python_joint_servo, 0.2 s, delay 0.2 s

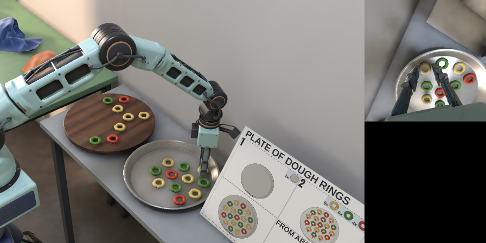R joints 14 63 -7 69 8 49 23, 616 -197 30, 0 0 -100, -72 -69 0, 43. Torso joints 367. Base. Camera -238 -874 1110, 57 52 -64, 71 -70 6
arm.servo_j([0.252, 1.094, -0.126, 1.210, 0.147, 0.850, 0.397])
arm.gripper.move(0.043)
torso.move(0.367)
base.move(0.000, 0.000, 0.000)

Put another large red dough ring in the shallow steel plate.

arm.servo_j([0.224, 0.964, -0.108, 1.333, 0.116, 0.853, 0.411])
arm.gripper.move(0.047)
